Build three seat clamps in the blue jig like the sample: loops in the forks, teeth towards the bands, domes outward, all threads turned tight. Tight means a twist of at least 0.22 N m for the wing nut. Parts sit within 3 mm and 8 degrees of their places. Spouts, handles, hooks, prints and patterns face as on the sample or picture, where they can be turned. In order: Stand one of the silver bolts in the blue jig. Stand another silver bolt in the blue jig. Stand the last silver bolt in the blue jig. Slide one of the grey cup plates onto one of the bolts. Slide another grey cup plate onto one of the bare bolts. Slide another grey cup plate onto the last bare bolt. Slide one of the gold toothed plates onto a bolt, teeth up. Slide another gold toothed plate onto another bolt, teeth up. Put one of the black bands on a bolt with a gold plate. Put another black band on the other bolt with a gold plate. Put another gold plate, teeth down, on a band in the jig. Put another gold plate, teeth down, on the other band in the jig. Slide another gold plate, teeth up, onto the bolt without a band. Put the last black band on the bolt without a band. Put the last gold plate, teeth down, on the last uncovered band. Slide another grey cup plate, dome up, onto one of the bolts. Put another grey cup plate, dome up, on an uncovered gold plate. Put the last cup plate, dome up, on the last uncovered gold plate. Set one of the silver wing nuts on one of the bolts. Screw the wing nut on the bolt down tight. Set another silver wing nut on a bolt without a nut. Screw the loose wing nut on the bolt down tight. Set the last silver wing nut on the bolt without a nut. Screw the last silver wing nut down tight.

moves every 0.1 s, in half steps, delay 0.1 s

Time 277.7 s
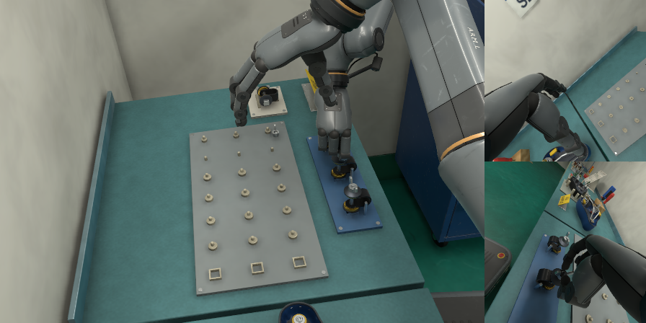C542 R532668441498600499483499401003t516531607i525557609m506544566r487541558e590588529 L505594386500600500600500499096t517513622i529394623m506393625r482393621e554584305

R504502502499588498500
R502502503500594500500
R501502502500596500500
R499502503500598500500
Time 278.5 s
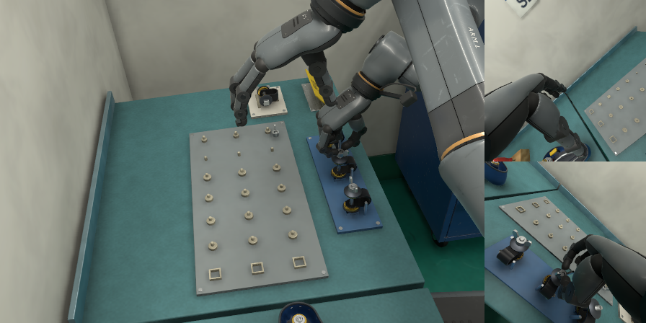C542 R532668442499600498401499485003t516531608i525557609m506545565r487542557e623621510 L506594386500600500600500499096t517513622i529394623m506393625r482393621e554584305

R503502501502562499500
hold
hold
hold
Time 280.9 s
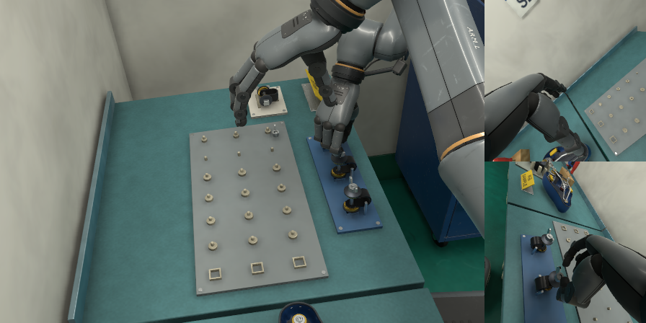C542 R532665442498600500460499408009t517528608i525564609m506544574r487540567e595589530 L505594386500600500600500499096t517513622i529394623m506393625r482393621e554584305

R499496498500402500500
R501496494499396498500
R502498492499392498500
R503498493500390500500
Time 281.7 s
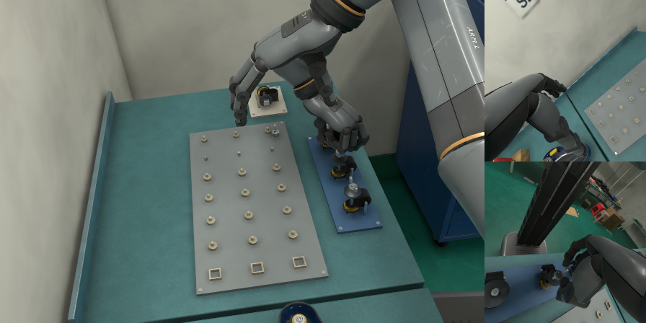C542 R533665440498600498590501457009t517528608i525564609m506544574r487540567e564594512 L505594386500600500600500499096t517513622i529394623m506393625r482393621e554584305

R499518498502546499500
R498512504502596499500e557494549
R499504506500608500500e569484558
R499500506499610498500
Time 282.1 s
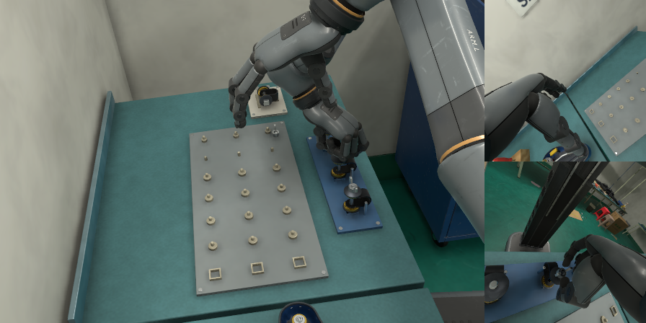C542 R533668440499600499577500437009t517528608i525564609m506544574r487540567e569595516 L505594385500600500600500499096t517513622i529394623m506393625r482393621e554584305

R499500503499610498500
R498502501500608500500t501501500
R499500503498604501500e580496530
R501500502497598499500e592524518
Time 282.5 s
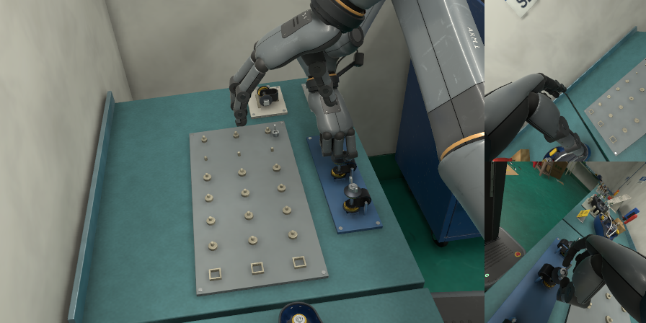C542 R532669441499600500499500400009t517528607i525564609m506544574r487540567e589591528 L505594386500600500600500498096t517513622i529394623m506393625r482393621e554584305

R503500501497596499500
R503500498498598501500e609582479
R503498498499604503500t501500500
R501498502501610502500
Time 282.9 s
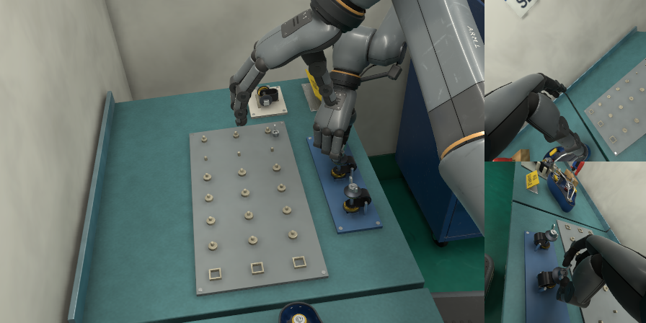C542 R533669442500600499434499425009t517529608i525564609m506544574r487540567e611606524 L505594386500600500600500499096t517513622i529394623m506393625r482393621e554584305

R500500504500612500500t502501500
R502500503500612500500
R504500502502612499500i500500499
R503498501503578501500
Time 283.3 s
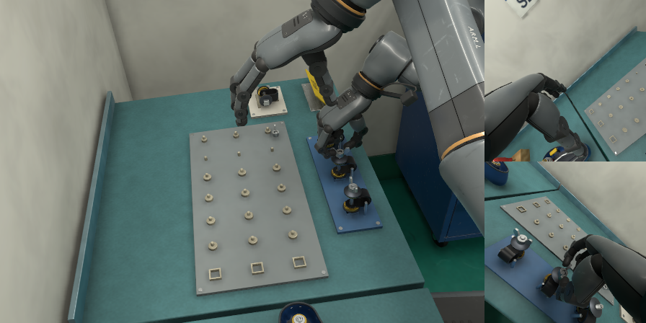C542 R533669442499600498400499496009t518529608i526564609m506544574r487540567e629628499 L506594386500600500600500499096t517513622i529394623m506393625r482393621e554584305

R499494498503492501500e493494511
R496490498501416502500
R496488500501386502500t500501500
R496488500499384503500t499500500i500500501
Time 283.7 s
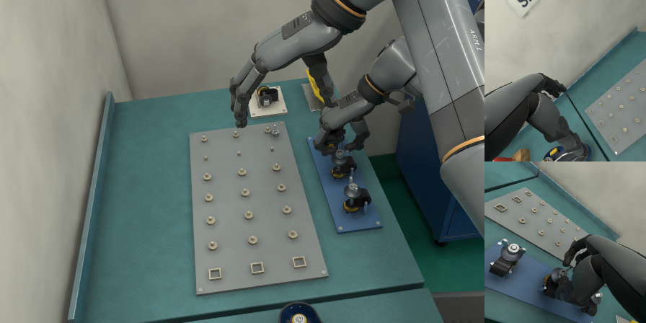C542 R533667442499600499402499478008t518529608i526564608m506544574r487540567e623619512 L506594385500600500600500499096t517513622i529394623m506393625r482393621e555584305

R498490497498388501500
R497488495500394500500t499499500
R498488497500400500500
R497490499500404500500
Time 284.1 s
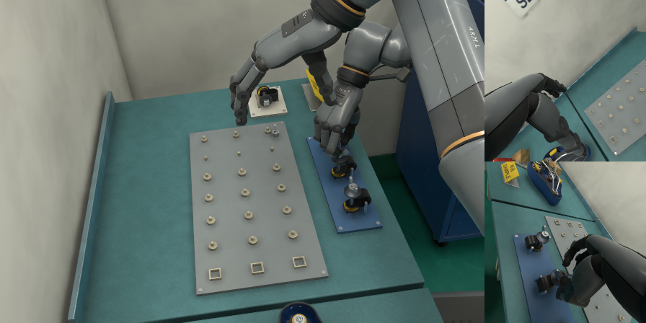C542 R532665442498600500448499415008t517529608i526564609m506544574r487540567e601595528 L505594386500600500600500499096t517513622i529394623m506393625r482393621e555584305

R498494501499402498500e410458495
R501494497497394499500
R502494492497386499500
R502496492499382498500
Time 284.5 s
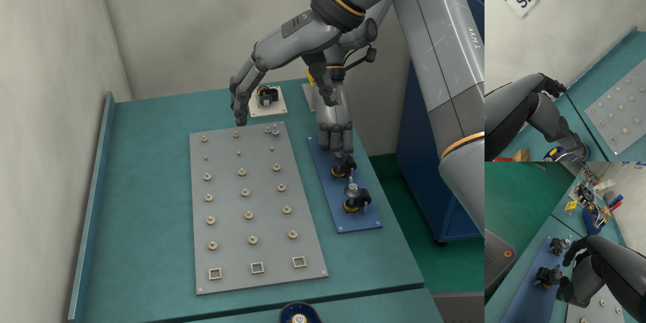C542 R532665442498600499519500402009t517529608i526564609m506544574r487540567e583591525 L506594386500600500600500499096t517513622i529394623m506393625r482393621e554584305

R503498493500380500500
R504498495500380500500
R504498495500380500500e416502434
R505498497503380501500
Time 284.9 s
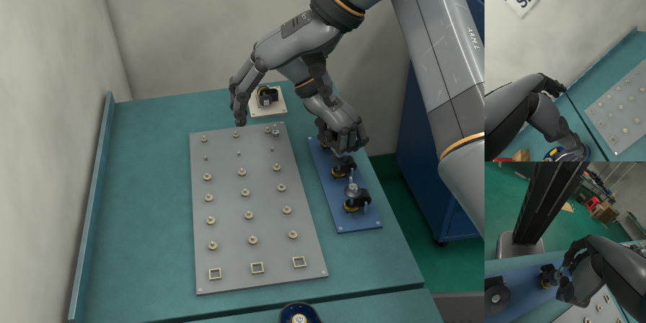C542 R533664441498600498587501451009t517529608i526564609m506544574r487540567e565595513 L505594386500600500600500499096t517513622i529394623m506393625r482393621e554584305

R504502500503380501500
R504510500503380501500e440482441
R503516498502424499500e449464461
R500518500502514499500e487478499
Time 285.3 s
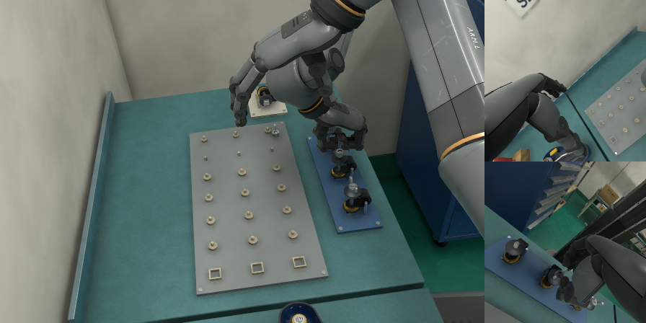C542 R534666440499600498594502533009t517529608i526564609m506544574r487540567e553591502 L505594386500600500600500499096t517513622i529394623m506393625r482393621e554584305

R497516499500588500500
R497508502499616498500
R497502502499620498500
R497500502499620498500
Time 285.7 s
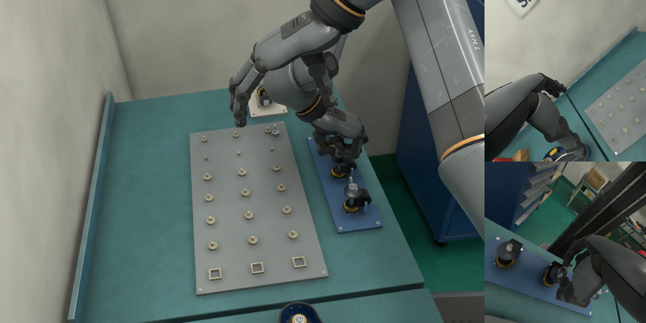C542 R533668440499600499599501485009t517529608i526564609m506544574r487540567e558591508 L505594386500600500600500499096t517513622i529394623m506393625r482393621e554584305

R498500501499620498500
R498500501499620498500
R498500504497618499500
R499500506498614501500t501501500
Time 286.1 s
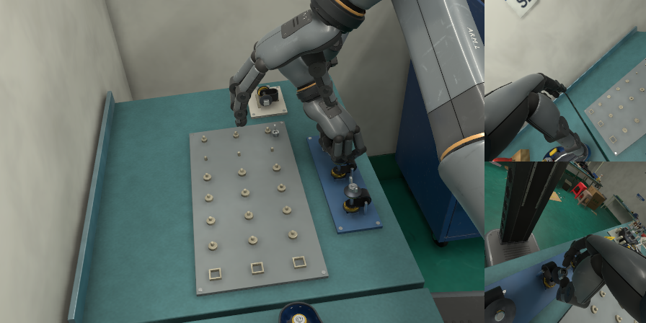C542 R532669441499600500542500409009t517528608i526564609m506544574r487540567e578588524 L505594386500600500600500498096t517513622i529394623m506393625r482393621e554584305

R500500504499608498500e587498537
R503498501497598499500e596532522
R502498499498594501500i500499499
R502498499498596501500e604576489
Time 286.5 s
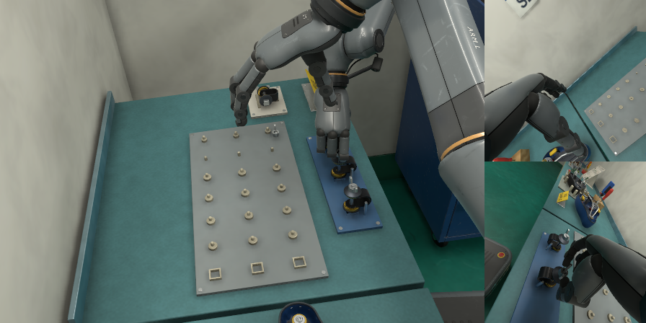C542 R532669442500600500476500403009t517529608i526564609m506544574r487540567e591590529 L505594386500600500600500498096t517513622i529394623m506393625r482393621e554584305

R502498499498600501500
R502498503498606501500
R502498503501614502500
R502500503503620501500t501501499
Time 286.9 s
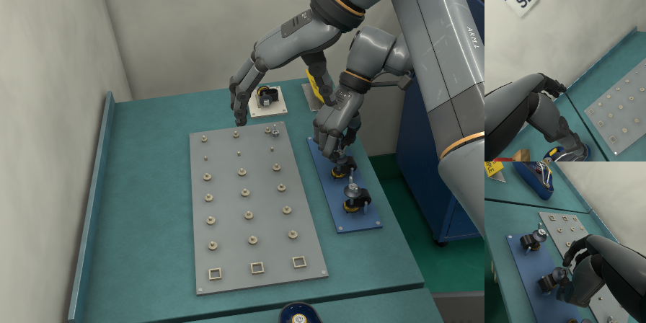C542 R533669442500600498418499443009t517529608i525564609m506544574r487540567e613608522 L505594386500600500600500499096t517513622i529394623m506393625r482393621e554584305

R502500503502622499500
R504498502500604500500
R503498501501560502500
hold
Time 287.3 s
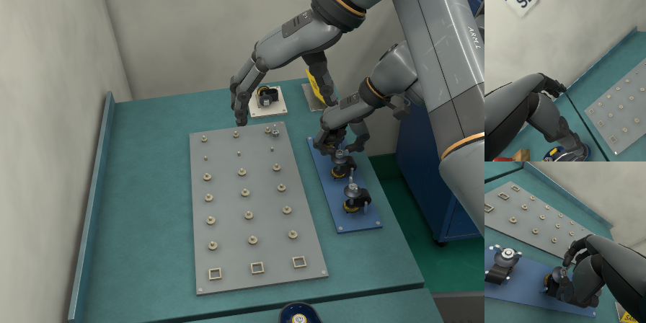C542 R534669442499600498403500526008t517529607i525564608m506544574r487540567e628631493 L505594385500600500600500499096t517513622i529394623m506393625r482393621e554584305

Rt501501500
Ri500500501
hold
hold
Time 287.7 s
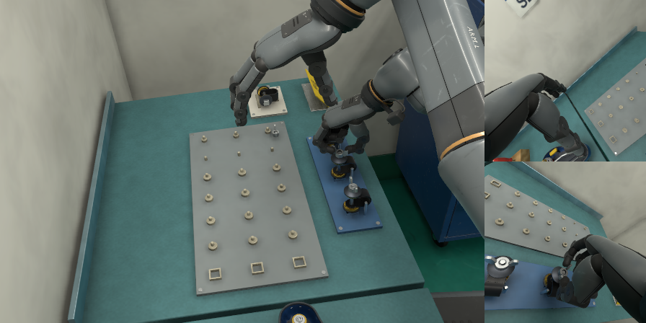C542 R534669442499600498404499529008t517529607i526564609m506544574r487540567e628631493 L506594386500600500600500499096t517513622i529394623m506393625r482393621e554584305

R497496499500452500500t501500500e489468561
R496492500500404500500
R497490502501382502500
R497488499499382503500t499500500e421384627
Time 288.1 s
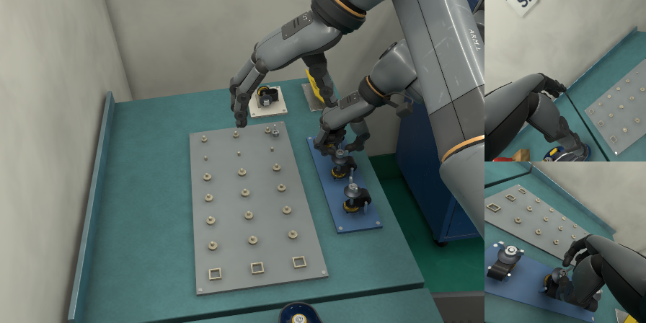C542 R533668442499600499401499485008t518529607i525564609m506544574r487540567e623620512 L506594385500600500600500499096t517513622i529394623m506393625r482393621e554584305

R497488495498386501500
R497488495499392498500
R496488498500400500500
R497490502498408501500e402408521
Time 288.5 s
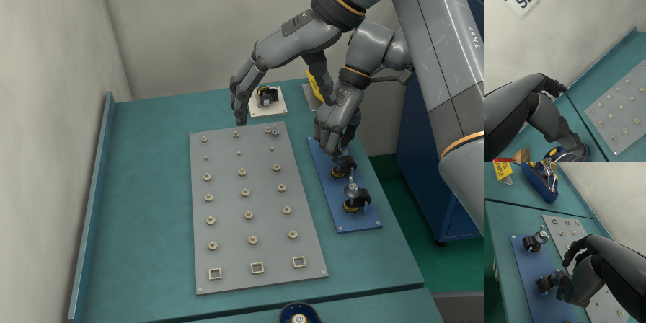C542 R532666441499600500444499417008t517529607i525564609m506544574r487540567e600594529 L505594386500600500600500499096t517513622i529394623m506393625r482393621e554584305

R499492503497408499500e415444499
R502494499499402498500e420482482
R501494494500394500500
R502496492500386500500
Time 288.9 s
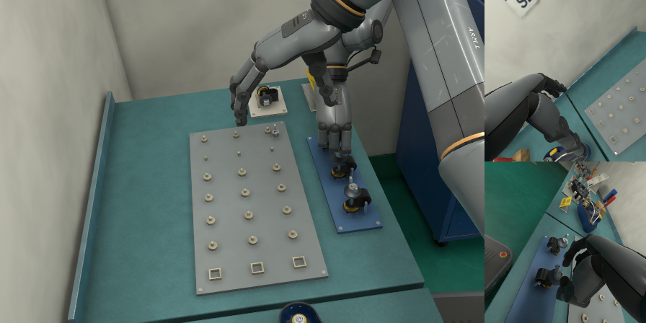C542 R532665442498600500510500400008t517529607i525564609m506544574r487540567e583588526 L506594386500600500600500499096t517513622i529394623m506393625r482393621e554584305

R503498493499382498500
R504498495499380498500
R503498498500380500500
R503498498503382501500
